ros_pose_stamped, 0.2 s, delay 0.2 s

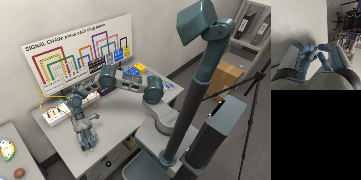R 333 377 25, -66 18 -73, -31 82 49, 22, tips 0 -20 157, 21 0 157, 0 21 157, -20 0 157. Base. Camera -173 575 965, 48 -54 -70, -71 -70 6
pose: {position: {x: 0.3333, y: 0.3772, z: 0.0249}, orientation: {x: 0.238, y: -0.899, z: -0.186, w: 0.318}}
gripper: {position: 0.0219}
thumb: {thumb_x: 0.0000, thumb_y: -0.0198, thumb_z: 0.1568}
index: {index_x: 0.0210, index_y: 0.0000, index_z: 0.1573}
middle: {middle_x: 0.0000, middle_y: 0.0211, middle_z: 0.1573}
ring: {ring_x: -0.0200, ring_y: 0.0000, ring_z: 0.1566}
base: {forward: 0.0000, left: 0.0000, turn_left: 0.000}

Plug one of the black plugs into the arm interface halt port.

pose: {position: {x: 0.3333, y: 0.3775, z: 0.0215}, orientation: {x: 0.236, y: -0.900, z: -0.184, w: 0.317}}
gripper: {position: 0.0000}
thumb: {thumb_x: 0.0000, thumb_y: -0.0066, thumb_z: 0.1500}
index: {index_x: -0.0010, index_y: 0.0000, index_z: 0.1461}
middle: {middle_x: 0.0000, middle_y: -0.0008, middle_z: 0.1461}
ring: {ring_x: 0.0013, ring_y: 0.0000, ring_z: 0.1454}
base: {forward: 0.0001, left: 0.0001, turn_left: 0.000}
